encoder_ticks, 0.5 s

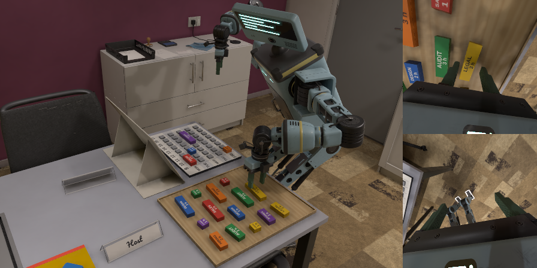R joints 32 125 10 136 123 -72 64, 334 -332 229, 0 1 -100, -35 -94 -1, 110. L joints 115 95 -93 116 86 -81 -47, 369 502 58, -1 0 -100, -93 -36 0, 48. Torso joints 339. Base. Camera 839 1611 945, -18 -85 -50, -98 19 4
2415,3469,2163,3595,3445,1228,2776,110,3353,3124,986,3369,3025,1127,1510,48,339,0,0,2048

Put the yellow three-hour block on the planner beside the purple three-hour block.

2414,3470,2163,3595,3445,1229,2776,110,3342,3124,978,3361,3017,1145,1482,48,339,0,0,2048
